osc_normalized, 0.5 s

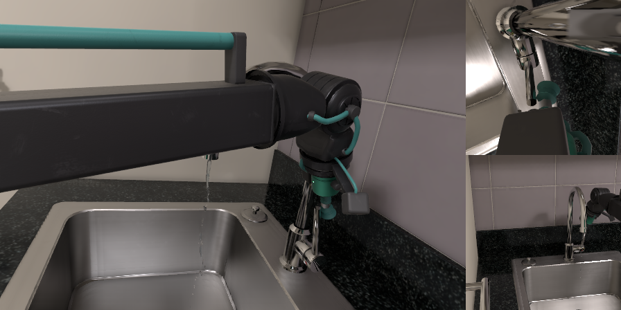R 309 -991 1052, 20 -39 -90, 0 -92 40, 40. Camera -46 -694 1243, 91 -33 -26, -30 -94 15

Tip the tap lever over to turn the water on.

[0.006, 0.202, -0.091, 0.000, 0.000, 0.000, -1.00]
